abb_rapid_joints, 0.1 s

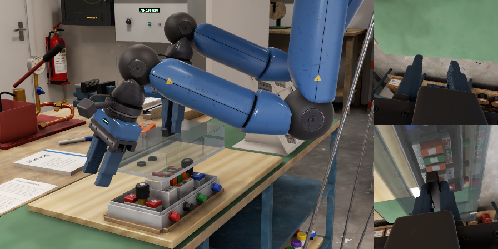R joints -44 23 91 9 -105 138, 424 167 196, 0 22 -98, -100 1 0, 15. L joints 30 -4 117 0 -91 -140, 433 421 162, 34 20 -92, -89 37 -25, 39. Torso joints 774. Base. Camera -200 1155 498, 49 -83 -25, -86 -51 -1
T_ROB_R: MoveAbsJ [-44.2,22.7,91.4,9.3,-105.1,138.0], vmax, fine, tool0;
T_ROB_R: g_MoveTo 15.4;
T_ROB_L: MoveAbsJ [30.3,-3.6,117.4,0.1,-90.5,-140.2], vmax, fine, tool0;
T_ROB_L: g_MoveTo 39.1;
Set_torso [774.4];
Set_base [0.0,0.0,0.0];

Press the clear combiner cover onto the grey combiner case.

T_ROB_R: MoveAbsJ [-45.7,24.2,84.1,9.5,-99.0,137.9], vmax, fine, tool0;
T_ROB_R: g_MoveTo 0.2;
T_ROB_L: MoveAbsJ [30.2,-3.7,117.5,0.1,-90.6,-140.1], vmax, fine, tool0;
Set_base [0.2,-0.1,0.0];
